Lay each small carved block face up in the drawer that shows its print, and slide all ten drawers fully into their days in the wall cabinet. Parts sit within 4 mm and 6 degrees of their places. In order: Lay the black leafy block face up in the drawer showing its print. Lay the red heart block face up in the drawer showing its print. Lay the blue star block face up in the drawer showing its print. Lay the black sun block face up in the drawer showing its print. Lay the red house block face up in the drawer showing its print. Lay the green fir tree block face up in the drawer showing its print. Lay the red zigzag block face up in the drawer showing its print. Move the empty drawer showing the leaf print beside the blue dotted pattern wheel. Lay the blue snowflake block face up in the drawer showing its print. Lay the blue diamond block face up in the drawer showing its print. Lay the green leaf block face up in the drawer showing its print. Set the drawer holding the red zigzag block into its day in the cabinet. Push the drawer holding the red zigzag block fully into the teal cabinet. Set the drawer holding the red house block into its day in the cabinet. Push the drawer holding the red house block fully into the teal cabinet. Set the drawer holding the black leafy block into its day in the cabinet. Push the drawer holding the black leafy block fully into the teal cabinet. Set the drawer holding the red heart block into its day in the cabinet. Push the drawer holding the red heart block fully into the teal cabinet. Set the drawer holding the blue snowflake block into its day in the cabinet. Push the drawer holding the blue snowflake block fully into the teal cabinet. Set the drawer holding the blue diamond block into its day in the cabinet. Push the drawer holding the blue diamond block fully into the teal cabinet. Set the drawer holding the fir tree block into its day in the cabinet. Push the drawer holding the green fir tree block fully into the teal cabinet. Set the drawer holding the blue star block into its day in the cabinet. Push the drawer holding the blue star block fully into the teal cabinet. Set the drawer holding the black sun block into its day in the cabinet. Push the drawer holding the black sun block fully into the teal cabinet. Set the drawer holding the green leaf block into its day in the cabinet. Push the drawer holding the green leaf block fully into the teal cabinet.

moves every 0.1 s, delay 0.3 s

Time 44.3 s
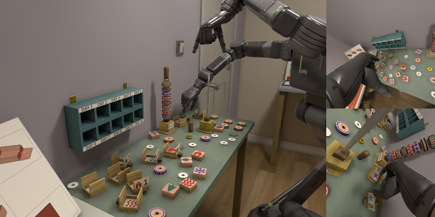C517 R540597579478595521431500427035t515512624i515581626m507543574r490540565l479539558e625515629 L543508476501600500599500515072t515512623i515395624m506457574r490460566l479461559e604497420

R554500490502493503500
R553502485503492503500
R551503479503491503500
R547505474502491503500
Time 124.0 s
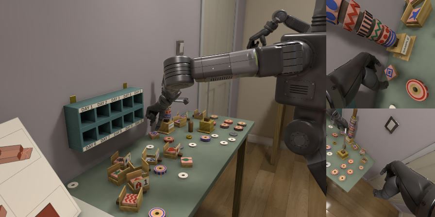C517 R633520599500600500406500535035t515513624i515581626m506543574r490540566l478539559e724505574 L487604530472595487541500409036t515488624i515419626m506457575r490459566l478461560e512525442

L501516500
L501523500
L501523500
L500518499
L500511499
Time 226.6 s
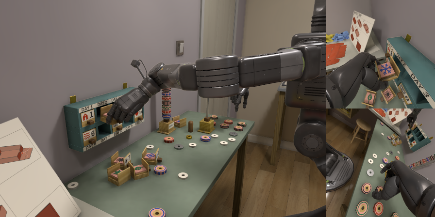C517 R603588551500600500427500432045t515506624i515588625m506544574r490540566l479539559e690522593 L457565447449581531552500585035t515488624i515421626m507455563r489457556l478458551e531518385

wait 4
L500499500
L497499501
L496499503
L495500503t503475496
L495500503
L495501503
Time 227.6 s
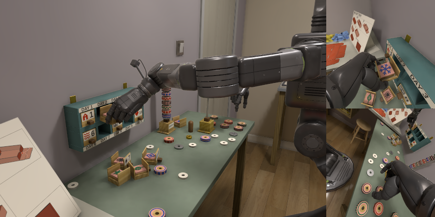C517 R603588551500600500427500432045t515506624i515588625m506544574r490540566l479539559e690522593 L456565448449580531552500585035t515488624i515421626m507455563r489457556l478458551e530518386

L496501503
L496501502
L496499502499500498500
L496498503498500497500
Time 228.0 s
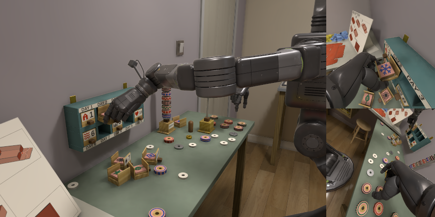C517 R602588551500600500427500432045t515506624i515588625m506544574r490540566l479539559e690522593 L453566449449581531552500585035t516488624i515421626m507455563r489457556l478458551e530519388

L495496503498500496500
L495496503498500496500
L495496503498500497500
L496497504
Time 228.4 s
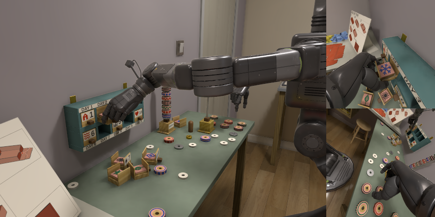C517 R602588551500600500427500432045t515506624i515588625m506544574r490540566l479539559e690522593 L452566450452583529553500585035t516488624i515421626m507455563r489457556l478458551e528519391

L496498503499500499500
L495498502
L495498503500500499500
L495498503500500499500
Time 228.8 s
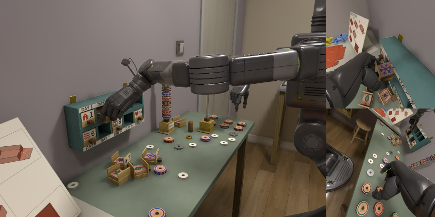C517 R602588551500600500427500432045t515506624i515588625m506544574r490540566l479539559e690522593 L450565451455585527552500585035t516488624i515421626m507455563r489457556l478458551e527518394

L496498503499500499500
L496498502
L498498502
hold
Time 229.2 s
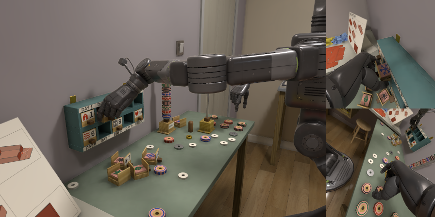C517 R602588551500600500427500432045t515506624i515588625m506544574r490540566l479539559e690522593 L447565453456586527552500585035t516488624i515421626m507455563r489457556l478458551e526518397

hold
Lt501478497i502521496
Lt500490499i501510499
Lt500501500i500499500
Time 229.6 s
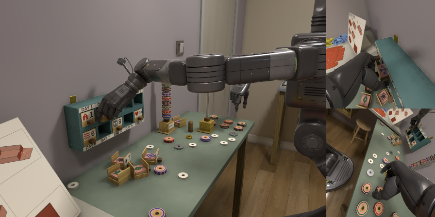C517 R602588551500600500427500432045t515506624i515588625m506544574r490540566l479539559e690522593 L447565453457586526553500585035t516488624i515421626m507455563r489457556l478458551e526518398

hold
Lt500501500i500498500
Lt500502500i500498500
Lt500504500i500497500
L500500499t500505500i500494500m500501505r500502504l501502503
